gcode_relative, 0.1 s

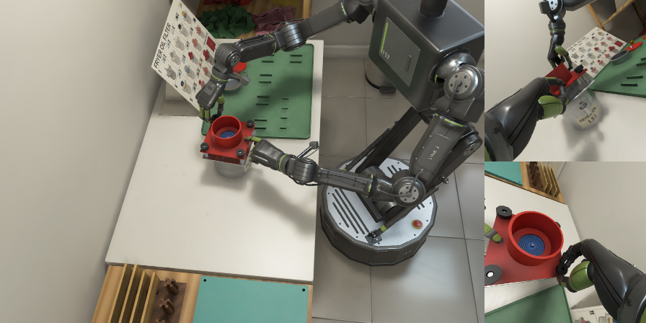R 624 -232 926, -1 0 -100, 94 34 -1, 22, tips 14 29 124, 24 67 125, 7 64 125, -10 40 66, -22 39 59. L 550 -51 875, 29 -51 -81, -40 71 -58, 0, tips 33 -78 95, 29 -110 121, 5 -40 64, -10 -38 58, -22 -37 55. Base. Camera 823 773 2087, -15 -55 -82, -92 38 -9

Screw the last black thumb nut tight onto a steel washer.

T1 G91 G1 X-0.4 Y0.4 Z-0.3 A-0.1 B0.0 C-11.5 S4.1
T1 M100 (thumb) 0.8 5.9 -3.0
T1 M100 (index) -0.2 -3.6 -1.1
T1 M100 (middle) 0.1 -3.0 -0.8
